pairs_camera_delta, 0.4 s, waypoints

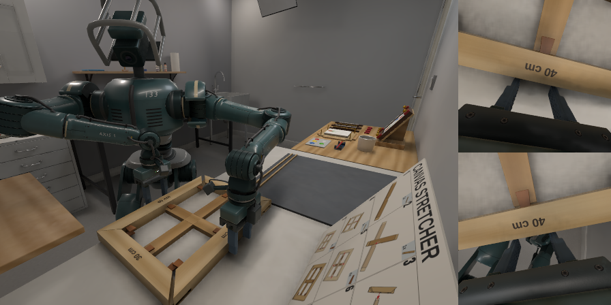R -244 153 724, 0 94 35, -58 29 -76, 54. L 29 221 538, 0 94 35, 58 -28 77, 54. Base. Camera 422, 0 -94 -35

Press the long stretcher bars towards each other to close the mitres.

R: position x=+1 y=+2 z=+1 | L: position x=-1 y=+2 z=+2 rotation rx=+0.0 ry=-0.1 rz=-0.1
